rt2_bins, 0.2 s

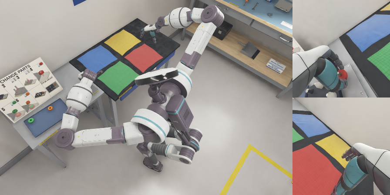R 543 -630 959, 0 0 -100, 100 0 0, 119, tips 21 -14 152, 30 130 154, 6 130 155. L 742 26 876, 0 0 -100, -97 24 0, 35, tips 22 -28 153, 30 -83 155, 6 -85 154. Base. Camera -53 646 2158, 21 -50 -84, -87 -48 7

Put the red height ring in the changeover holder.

0 128 128 128 128 128 128 0 128 128 128 128 128 128 128 128 128 128 128 124 128 128 128 211 128 128 128 128 128 128 128 128 128 128 128 128
